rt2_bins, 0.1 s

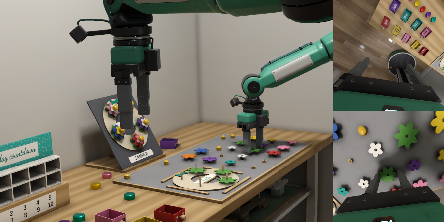R 293 -498 30, 0 -1 -100, -58 -82 1, 53. L 467 362 310, 0 0 -100, 0 -100 0, 110. Base. Camera 236 1246 483, 19 -96 -18, -98 -19 -4

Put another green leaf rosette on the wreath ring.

0 128 128 131 128 128 128 142 128 128 128 128 128 128 0 128 128 128
